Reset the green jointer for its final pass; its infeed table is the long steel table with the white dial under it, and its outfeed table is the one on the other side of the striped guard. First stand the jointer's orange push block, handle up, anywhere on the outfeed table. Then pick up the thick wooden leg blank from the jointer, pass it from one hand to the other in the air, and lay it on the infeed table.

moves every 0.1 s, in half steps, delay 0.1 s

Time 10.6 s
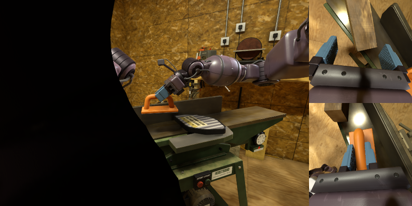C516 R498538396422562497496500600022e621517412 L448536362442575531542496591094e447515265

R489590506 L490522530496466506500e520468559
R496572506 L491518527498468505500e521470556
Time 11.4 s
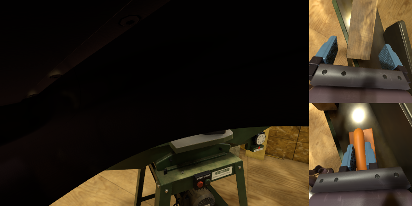C516 R495559398422562496495500600022e618530407 L445542369432573509513500599094e454506282

hold
hold
R500508500500500500540
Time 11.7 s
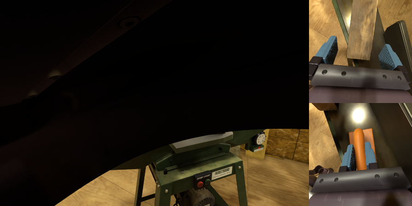C516 R495559398422562496495500600022e618530407 L445542369433573509514500599094e453506281

hold
hold
hold
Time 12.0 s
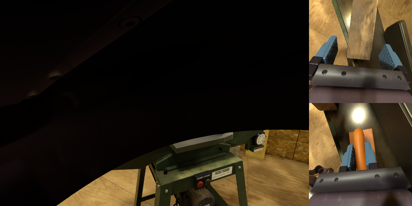C516 R495560398422562496495500600033e618530407 L445542369433573509514500599094e453506281

hold
hold
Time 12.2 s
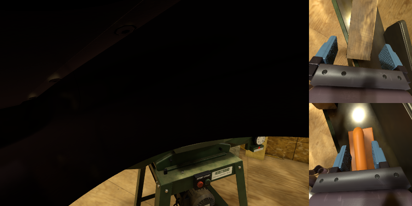C516 R495561398422562496495500600055e618531407 L445542369433573509514500599094e453506281

hold
hold
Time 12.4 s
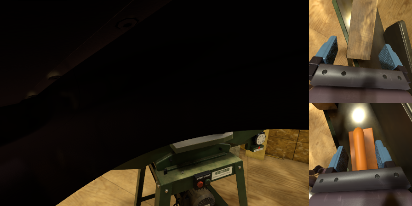C516 R495560398422562496495500600062e618531407 L445542369432573509514500599094e453506281

R501498502
R504488500
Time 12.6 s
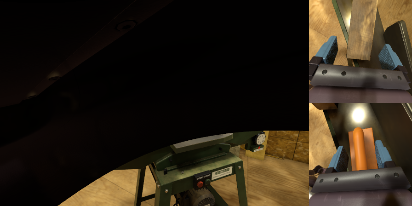C516 R495560398422562496495500600062e618530407 L445542369433573509514500599094e453506281

R511476500 L500500500
R518458502500498500500
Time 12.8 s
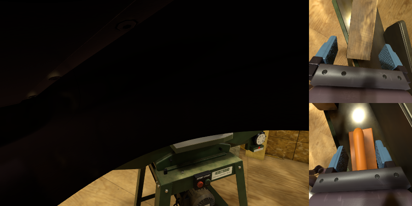C516 R496558398422562496495500600062e619529407 L445542369433573509514500599094e453506281

R523442504500498500532
R530430512499494498500
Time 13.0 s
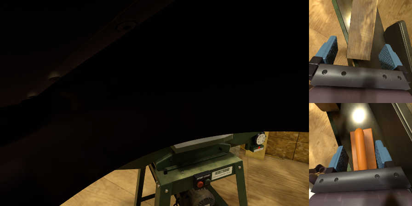C516 R498554398422562496494500600062e620527408 L445542369433573509514500599094e453506281

R537426518501490497500
R537432525501484497500
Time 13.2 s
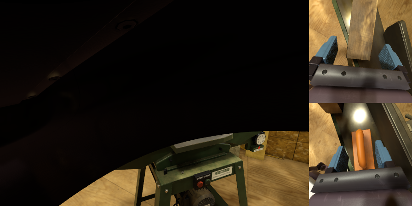C516 R501546400422562494492500600062e623521410 L445542369433573509514500599094e453506281

R536444527501482497500
R527460526501484497500
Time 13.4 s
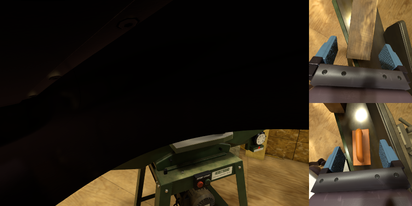C516 R506538403423563489485499599092e628505414 L445542369433573509514500599094e453506281

R519472521501488497500
R511486511
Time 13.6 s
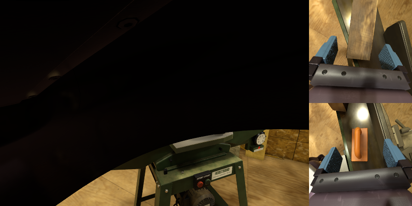C516 R508535405425564486480499598094e630500414 L445542369433573509514500599094e453506281

L500500500
hold
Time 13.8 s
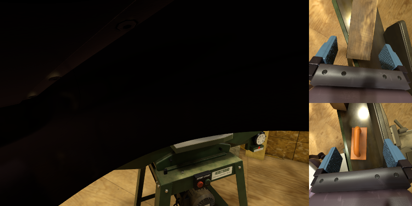C516 R509534406425564485480499598094e630499414 L445542369433573509514500599094e453506281

hold
L484506504e496488501
L466514506e494478502
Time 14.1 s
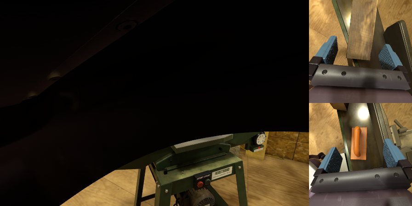C516 R509534406425564485480499598094e630499414 L445542369433573509514500599094e453506281

L444522510e496484501
L432528513
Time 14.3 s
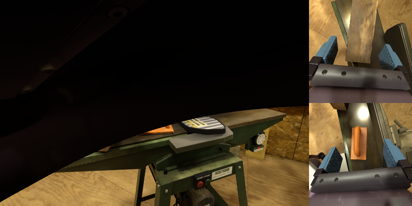C516 R509534406425564485480499598094e630499414 L440544370432573509514500599094e453503282

L430542513
L438550512
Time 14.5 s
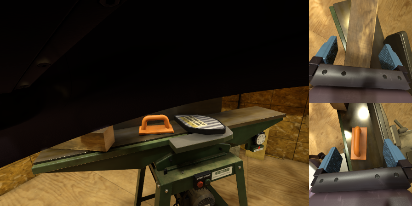C516 R509534406425564485480499598094e630499414 L433547372432573509513500599094e453504282

L459552509
L478544504e509510507
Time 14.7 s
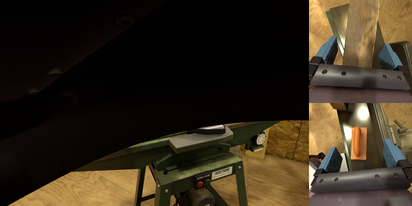C516 R509534406425564485480499598094e630499414 L428551373433573509513500599094e454505283

L492536501e505500507
L496524500500502500460e504496505
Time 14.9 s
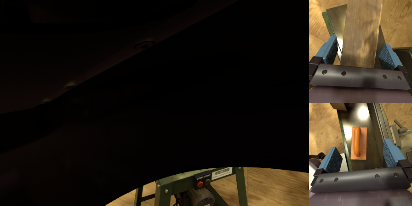C516 R509534406425564485480499598094e630499414 L425557373432573509513500599094e455506284

L498514501500502500460e503498503
L500506500500500500460e501500502
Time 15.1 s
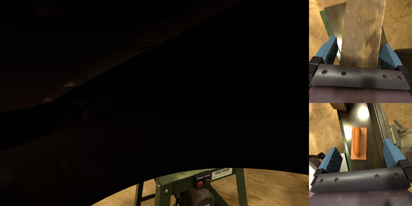C516 R509534406425564485480499598094e630499414 L425559373433573510514500599094e456506284

hold
L500506500500500500460
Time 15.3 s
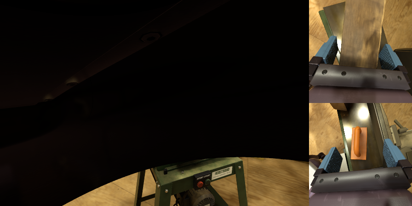C516 R509534406425564485480499598094e630499414 L425559373433574510514500599084e456506284

L498506501499500503460
L498506501499500503490
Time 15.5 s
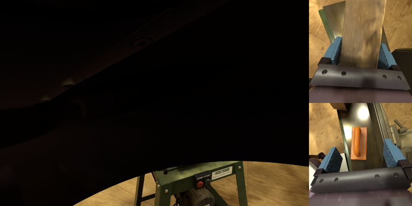C516 R509534406425564485480499598094e630499414 L425559373433574510514499599074e456506284

L498506501499500503490
R499500503 L498506501499500503490
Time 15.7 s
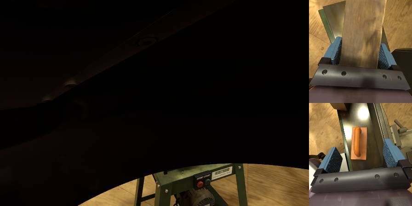C516 R509534406425564485480499598094e630499414 L425559373433574510514499599074e456506284

hold
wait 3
R501498502500496500500 L498488501
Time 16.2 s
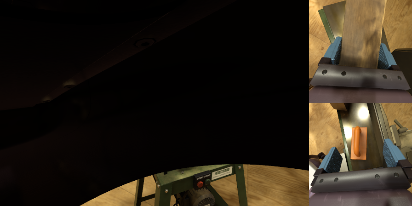C516 R509534406425564485480499598094e630499414 L425559373433574510514499599074e456506284

R503494503500494500500 L498466501
R504488505500494500500 L500430500
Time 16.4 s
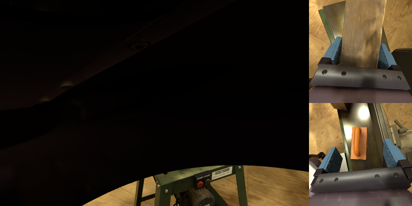C516 R509534406425564483478499597094e630498414 L424558373434575509514500599074e455505284

R507486502502494499500 L505396502501504504500
R510488503501492497500 L519382506502512506500
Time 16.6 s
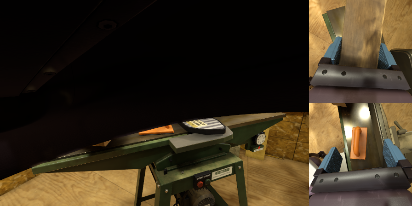C516 R509532407426564482475498597094e631497414 L425548373434575510515500599074e453500283

R509490507501490497500 L531392510501522504500
R510486509501486497500 L544412514501532504500
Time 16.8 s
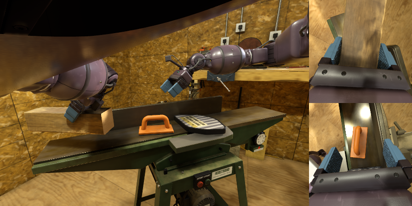C516 R510531407427565480472498596094e631496414 L428537374435574515522500598074e450494281

R511482507501486497500 L552432513501536504500
R512480508501486497500 L556454513501538504500
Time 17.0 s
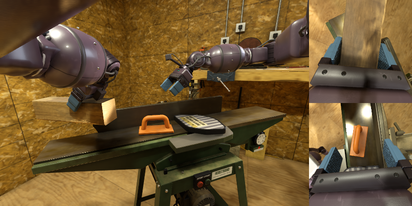C516 R511530408428566477468498595094e631496414 L432532375437574522532500595074e449492280

R512480508499484498500 L555466516501538504500
R512478510501484497500 L555476516501538504500
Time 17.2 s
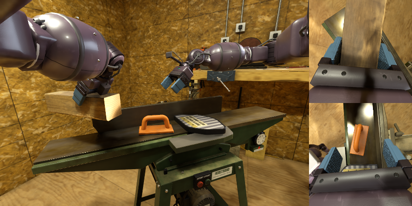C516 R512527409431567473462498592094e631496414 L439527377441574532548500588074e447489278

R514476508501484497500 L556480513503538503500
R514476508501484497500 L557484510503538501500
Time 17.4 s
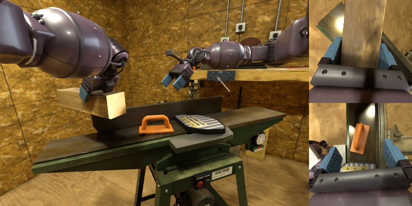C516 R514524410433567469457498590094e631495414 L444525379446574541560500580074e446488276

R512478508501484497500 L557490510503536501500
R512480510501484497500 L556490513503536503500
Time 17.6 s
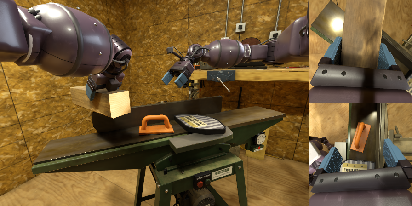C516 R515522411435568466453498588094e631495414 L449525380451574546568499573074e446488276

R512478510501484497500 L556492513503538503500
R514476508501484497500 L557490510503538503500
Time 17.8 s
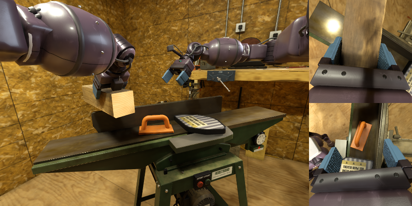C516 R516520412438569462446498584094e630495415 L456524382460574554580499560074e445488275

R512478508501484497500 L557490510503536501500e499492498
R512478510501484497500 L557490510503536501500e500492500
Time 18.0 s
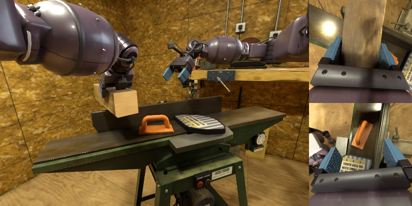C516 R517518413440569460443498582094e630494415 L461524382466574558586499551074e445488274

R512478510501484497500 L557488510503538503500e500494500
R514478508501484497500 L557490509505538502500e501498502
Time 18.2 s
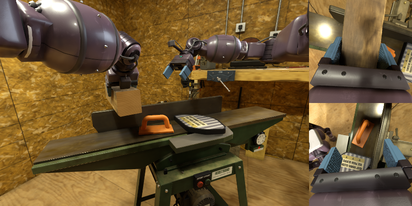C516 R519515414443570457438498579094e629494415 L466524384474574562592499539074e445487275

R512476510501484497500 L557488509504536500500e501496504
R514476510501484497500 L557490509504536500500e502496506
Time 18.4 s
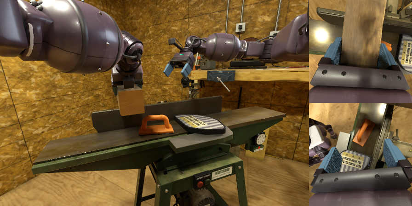C516 R520513415446571454434498575094e628493415 L472523385483573566597499525074e445487275

R514476510501484497500 L559488510504538500500
R514476508501484497500 L557488509504538500500
